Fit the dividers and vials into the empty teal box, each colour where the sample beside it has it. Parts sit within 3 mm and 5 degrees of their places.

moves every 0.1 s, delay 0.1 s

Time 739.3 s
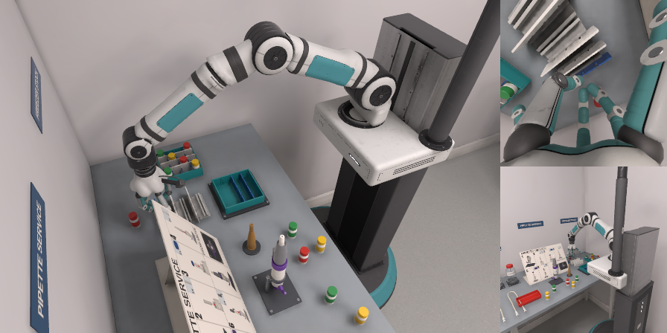C545 R429712427500600500408500461010t500487646i612464629m508510647r492510647l387463629e513598454

hold
hold
R500507501
R500515501
R501517501
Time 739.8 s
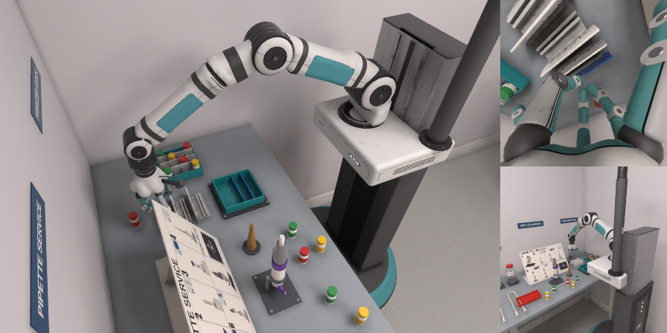C545 R429715427500600500408500461010t500487646i612464629m508510647r492510647l387463629e512600454

R501515501
R501512501
R500509501t500501500m499499500r501498500
Rt500505500m497496500r503496500
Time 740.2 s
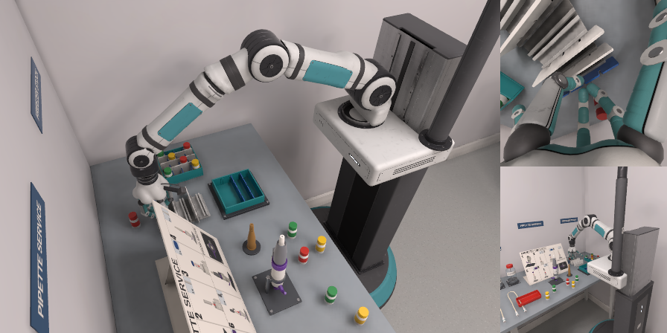C545 R429721427500600500408500461010t500487646i612464629m508510647r492510647l387463629e511603454

hold
R501499501t500505500m496495500r504495501
Rt500501499m495495501r505494501
Rt500504497i499500501m496496496r504496496l502501501
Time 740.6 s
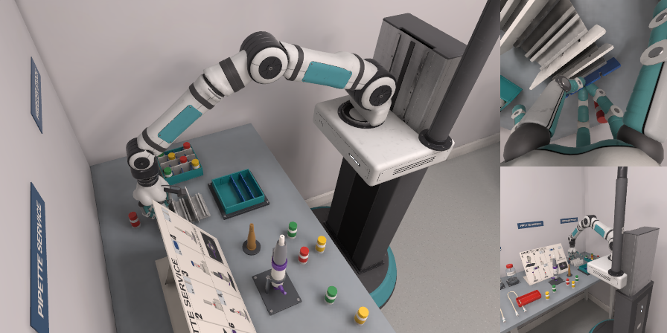C545 R429722428500600500408500461003t500491647i612464629m507508649r493508649l387463629e510603453

R500497501t500507495i497501503m494494493r505494492l505502504
R501486501t500509494i494502505m494494492r506494491l506502505
R502473501500500501500t500508496i494502505r506494494l506502505
R507462503498500505500i494502505m494492495r507492495l506502505
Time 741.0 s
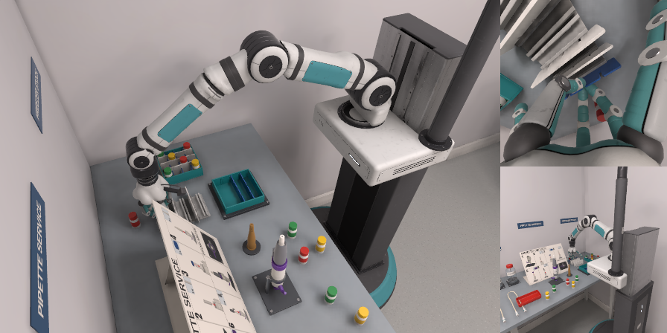C545 R429720428500600500408500461001t500493645i610465632m506507647r494507647l391465632e511602454

R513459506496500511500i494502505l506502505
R519472509495500515500i494502504l506502504
R523489511494500518500i494502504m493492494l506502504
R524496512494500519500i493502504l507502504
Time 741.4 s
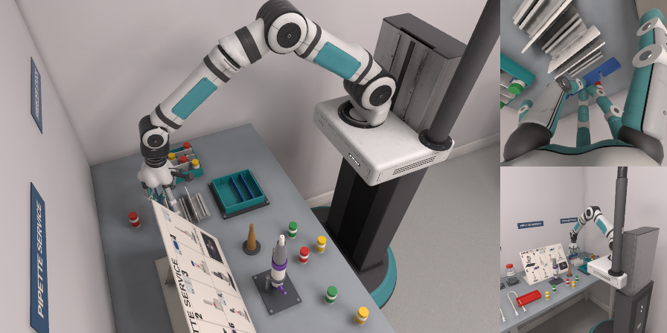C545 R434705430481598494410480462001t500493646i601467638m506507648r494507648l400468639e525579458

R529498514494500520500i493502504l507502504
R536500516493500521500i493502504l507502504
R542500519494500518500i494502503l506502503
R549500523i495502503
